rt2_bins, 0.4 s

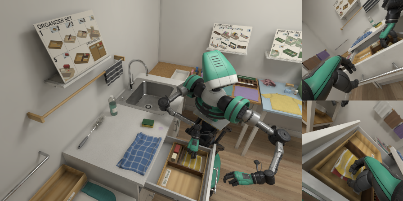R 354 128 35, 4 0 -100, 84 54 4, 20, tips 15 30 124, 24 65 125, 7 65 125, -10 41 62, -21 40 58. L 399 424 132, 34 -36 -87, -61 62 -50, 25, tips 15 -27 124, 24 -67 125, 6 -67 125, -10 -40 66, -21 -39 60. Base. Camera 1133 580 1164, -50 -63 -59, -79 62 1

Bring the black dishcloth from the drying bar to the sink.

0 126 127 130 128 128 128 194 128 128 128 128 128 128 128 128 128 128 128 131 128 128 129 128 128 128 128 128 128 187 128 128 128 128 128 128 128 128 128 128 128 128 128 128 128 128 128 128
